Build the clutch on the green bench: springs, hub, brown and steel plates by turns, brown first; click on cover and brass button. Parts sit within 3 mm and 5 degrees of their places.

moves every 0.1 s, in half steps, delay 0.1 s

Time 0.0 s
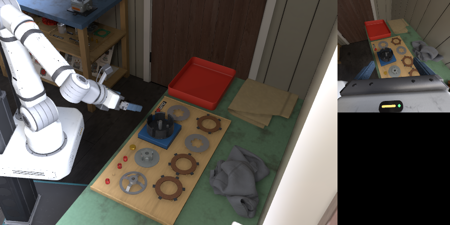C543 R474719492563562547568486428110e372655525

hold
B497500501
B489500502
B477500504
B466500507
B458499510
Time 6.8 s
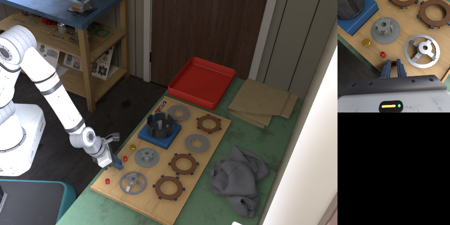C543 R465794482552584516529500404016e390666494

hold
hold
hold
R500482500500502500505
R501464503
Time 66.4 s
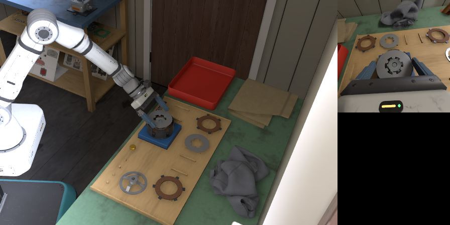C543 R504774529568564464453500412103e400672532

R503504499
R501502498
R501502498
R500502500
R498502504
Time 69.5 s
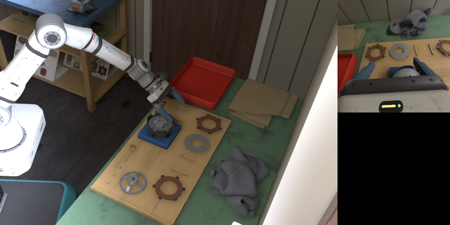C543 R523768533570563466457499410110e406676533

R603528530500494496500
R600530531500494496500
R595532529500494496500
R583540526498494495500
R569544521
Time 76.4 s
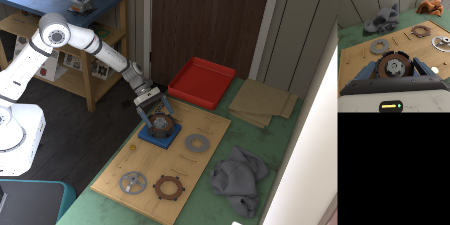C543 R505776528555559440426500432110e407679539

R497494501
hold
R500498500
hold
hold
R510472498502500501500
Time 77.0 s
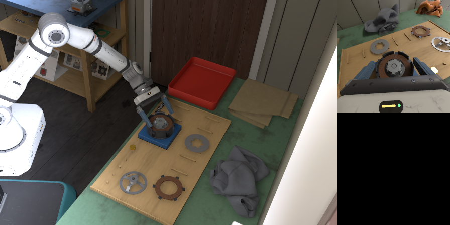C543 R505775527555559440426500432110e407679539

R523450493505500504500
R548458483511500510500
R571492476516500514500
R587522470518500517500
R587536470518502517500
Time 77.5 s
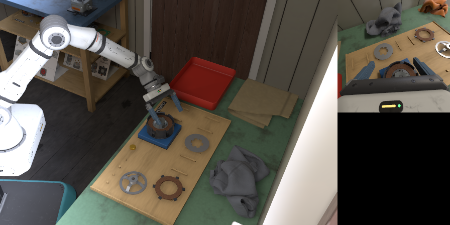C543 R516769524550567445426500433110e409679535

R582542470517502515500
R582544472517500515500
R575544476516500514500
R566542478515500511500
R550538484512500508500
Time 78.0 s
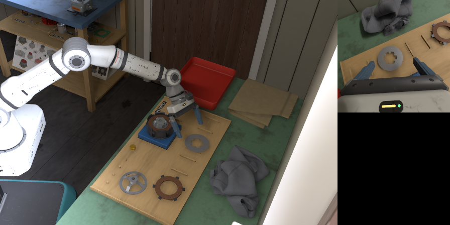C543 R536780516538581456425499434110e426697530

R532530488508500506500
R516518494
R507508499
R503500499
hold
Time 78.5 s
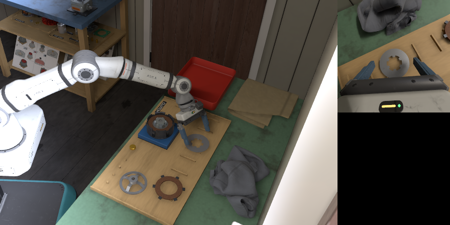C543 R542786514535585460425500434110e433708527

R500500500
hold
hold
R504514495
R509528491
R507534490
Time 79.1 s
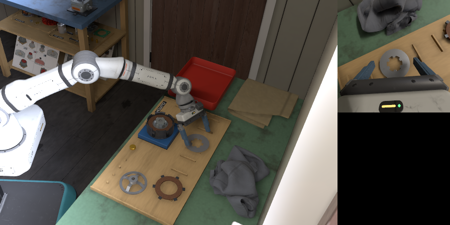C543 R543787513535585460425500434110e434709527

R503530495
R498520499
R500516500
hold
hold
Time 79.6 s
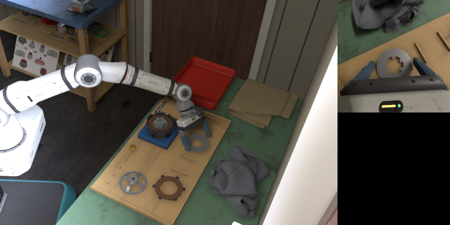C543 R544794512535585460425500434110e436713527

hold
R498498499500500500496
hold
R500500500500500500496
R500500500500500500496
R500500500500500500496
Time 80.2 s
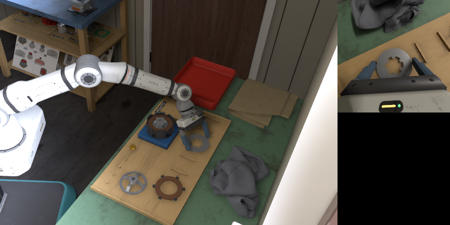C543 R543794512535585460425500434104e436713527

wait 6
R500502500
hold
hold
R500492500
R500480500
R497462501
R489448504500498500500
R475434510500492500500
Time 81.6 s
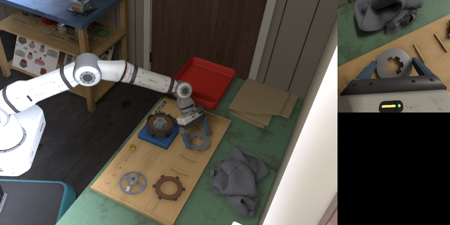C543 R543789513535585460425500434103e435711527

R457426517500488500500
R437428526500484500500
R422440530500480500500
R413452534500476500500
R409460535502476501500
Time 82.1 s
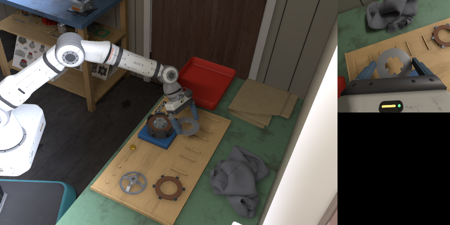C543 R529773518541584465435500424103e422691527

R410468537501476503500
R412480536499478502500
R424504531499480502500
R441526523500484500500
R465538513
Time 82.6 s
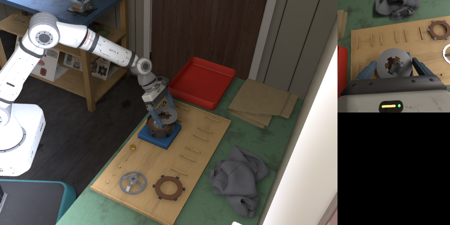C543 R508769527546585474451500413103e403673527

R484536506500496500500
R495524502
R500512500
hold
hold
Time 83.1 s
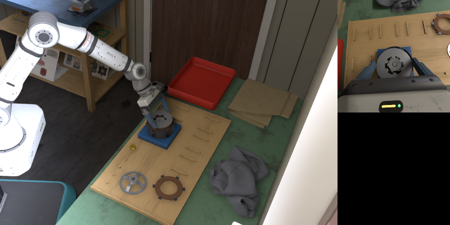C543 R505775529547585475454500411103e402672528

hold
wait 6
R499502497
R503506495
R503506495
R501504498
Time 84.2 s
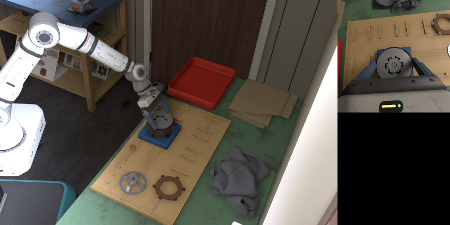C543 R505776528547585475454500411103e402673528

R500504500
R500504500
R500502500
R497500501
R497500501
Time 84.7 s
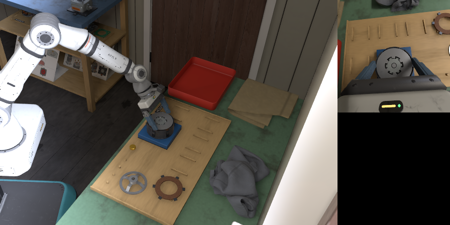C543 R505777528547585475454500411103e403673528

hold
R500502500
R500504500
hold
R500500500
hold
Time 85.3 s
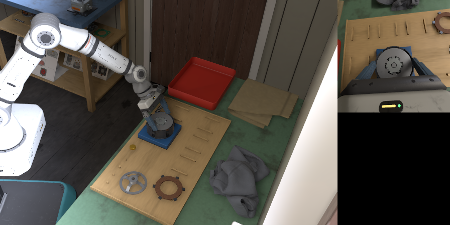C543 R505778528547585475454500411103e403673528

hold
R500500500500500500510
hold
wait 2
R500498500
R500492500
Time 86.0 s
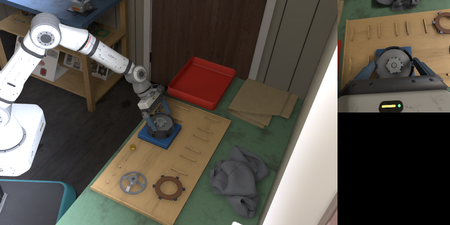C543 R505778528547585475454500411110e404673528

R500486500
hold
hold
hold
R501470487500502500500
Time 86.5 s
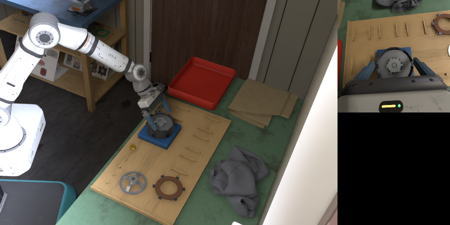C543 R505776528547585475454500411110e403673528

R503444470499504497500
R506446439496512494500
R508476413493518492500
R513504396491522491500
R512518391490522489500
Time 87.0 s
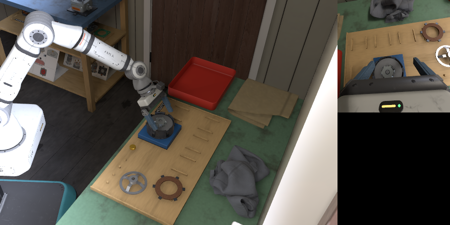C543 R506768517548582470447499415110e400670524

R511526392490522489500
R511528392489522490500
R512528393489522490500
R512528391490522489500
R511528392492522489500
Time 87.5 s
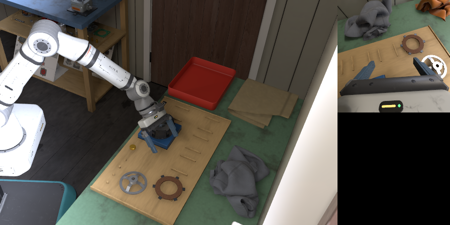C543 R509774489547575453432498427110e406674516

R510528394492520489500
R509528400492520489500
R508528411491518491500
R506528435492514494500
R503526455495510496500
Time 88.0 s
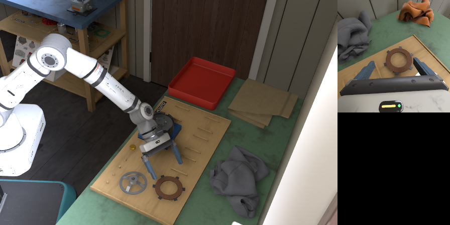C543 R511781463544567440420499440110e414682507

R500518476
R501508489
R501500498498500499500
hold
hold
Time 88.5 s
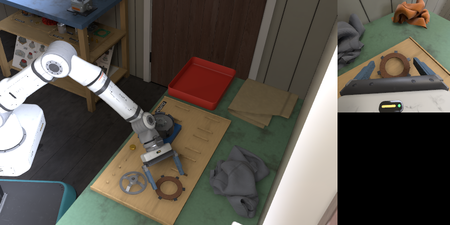C543 R512785457543564437417500444110e418685505

hold
R504514495
R506528492
R506536492
R504528497500498500500
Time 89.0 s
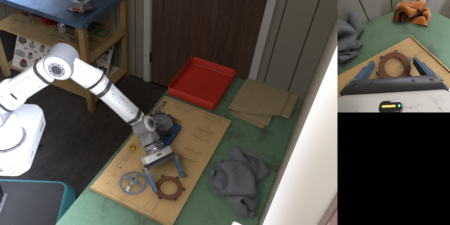C543 R512789456543564436417500444110e419687504

R501520498
R500514500
R500506500
hold
hold
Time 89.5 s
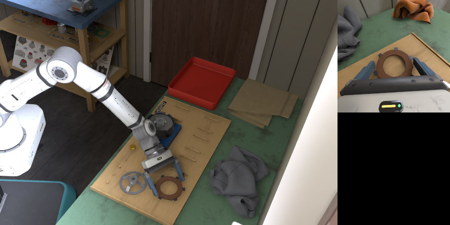C543 R513793455543564437418500443110e422690504

R500500500500500500496
hold
hold
R498500499500500500496
hold
R500498500500500500496
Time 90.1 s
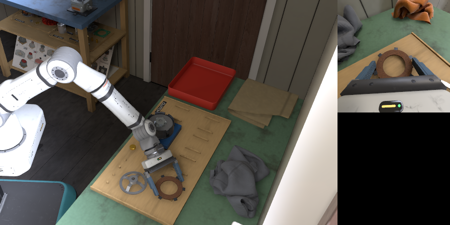C543 R513793455543564437418500443104e422690504

R500498500
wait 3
R500490500
R499478502
R498464510
R496454522
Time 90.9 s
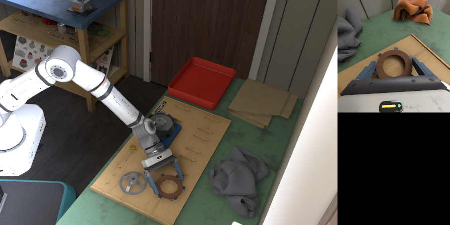C543 R513790456543564437418500443103e421689504

R493450548500498500500
R488452574500496500500
R483462593500494500500
R481470602500494500500
R482476604
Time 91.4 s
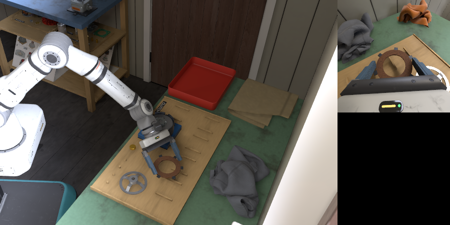C543 R510779472545564438420500441103e414681511

R482478604500496500500
R481478606500494500500
R481478606502494501500
R481478606502494501500
R484478605500494500500
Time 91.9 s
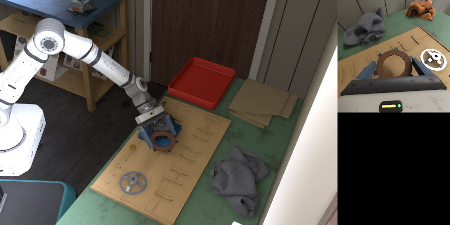C543 R506773499548564440422500437103e408676523

R482478604500494500500
R483480602500494500500
R484490596
R485504584500496500500
R490520559
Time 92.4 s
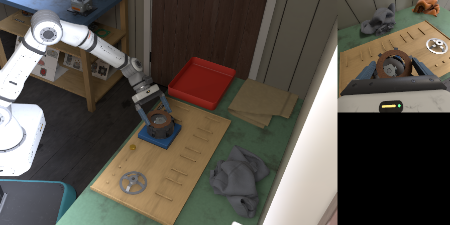C543 R502769525551564442425500434103e403674534

R494528532
R499522513500498500500
R498512504
hold
hold
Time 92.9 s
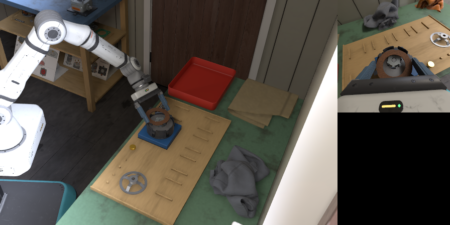C543 R501774532552564443426500432103e404677539

hold
R500498500
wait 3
R508500493
R514502484
R518502480
R517502482
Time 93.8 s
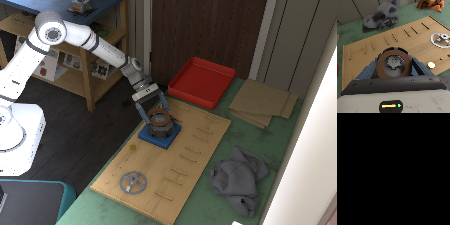C543 R502774530552564443426500432103e405677539

R511504490
R504508495
R498506499
R498504499500500500510
hold
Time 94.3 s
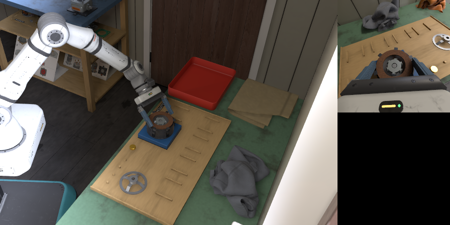C543 R505775528552564443426500432103e407678538

hold
hold
hold
R500496500
R500494500
hold
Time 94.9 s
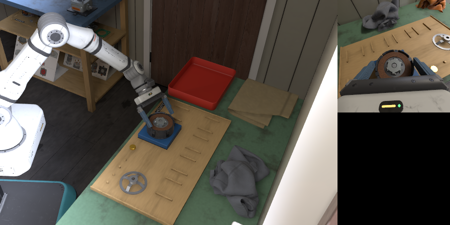C543 R505775528552564443426500432110e407678538

hold
hold
R496470489500498500460
R490444473500496500460
R477444445502494501460
R468470421502490501460
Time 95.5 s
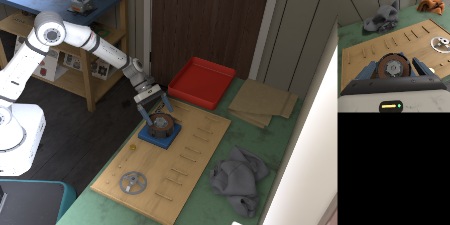C543 R504770525553564444427500431101e403675535

R464496406502488501460
R463512401502488501500
R463522401499490502500
R463524401499490502500
R461524400499488502500
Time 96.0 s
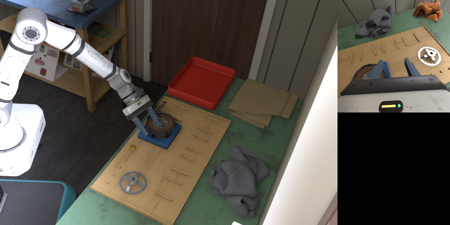C543 R495768503557565450434500425056e394667523

R461522400502488501500
R461522400502488501500
R462524403501488503500
R464524406499490502500
R467526416500490500500
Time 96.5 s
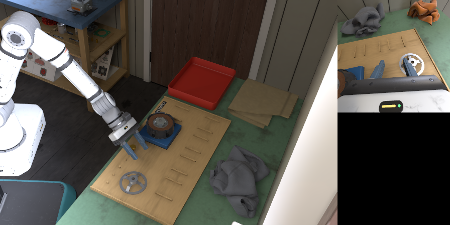C543 R485774478561567457443500418052e389664510

R475526435500492500500
R483526457
R492516479
R497508492
R499502497500498500500
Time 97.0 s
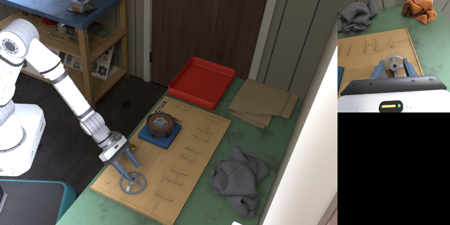C543 R479781463563567461447500415052e390665502

hold
hold
hold
R505516498497502501500
R508530497
